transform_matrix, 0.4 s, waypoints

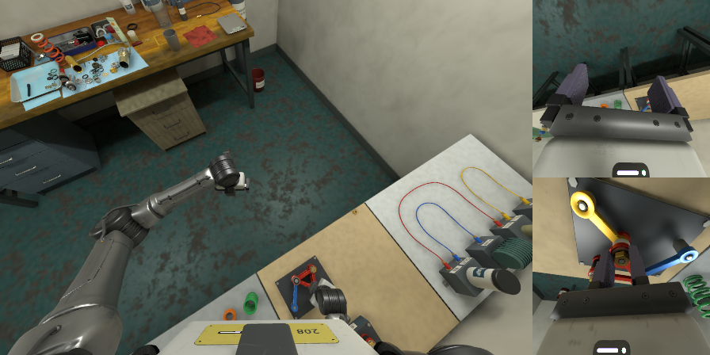R 52 -207 77, 0 0 -100, -81 58 0, 25. L 432 121 266, 0 0 -100, 0 -100 0, 94. Base. Camera 216 -1 928, 37 0 -93, -1 -100 0
right matrix: -0.582 -0.813 0.002 0.052 -0.813 0.582 0.004 -0.207 -0.005 0.000 -1.000 0.077; gripper: 0.025
left matrix: 1.000 0.001 0.000 0.432 0.001 -1.000 0.000 0.121 0.000 0.000 -1.000 0.266; gripper: 0.094
base: 0.000 0.000 0.000

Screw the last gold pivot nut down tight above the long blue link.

right matrix: -0.593 -0.805 -0.002 0.052 -0.805 0.593 0.003 -0.207 -0.001 0.003 -1.000 0.077; gripper: 0.032
left matrix: 1.000 0.001 0.001 0.432 0.001 -1.000 0.000 0.122 0.001 0.000 -1.000 0.266
